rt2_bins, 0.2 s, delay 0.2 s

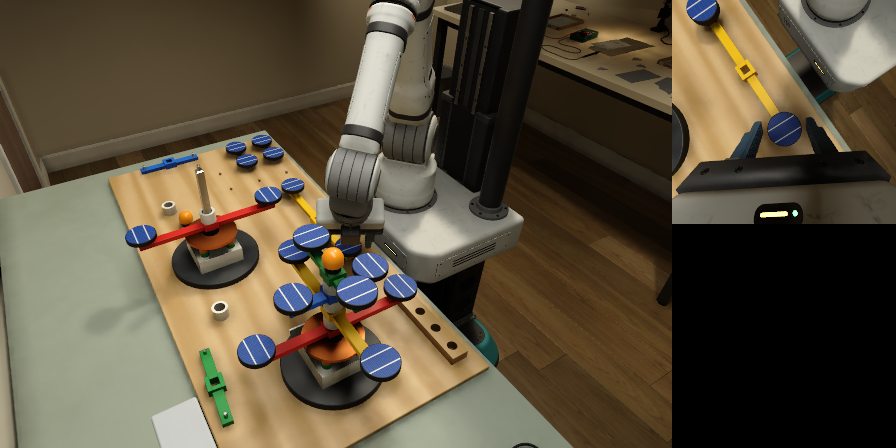R 331 189 897, -20 -36 -91, -87 49 0, 62. Camera 708 792 1508, -39 -67 -63, -87 50 0

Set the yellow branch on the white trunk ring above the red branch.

0 127 106 135 118 131 154 112
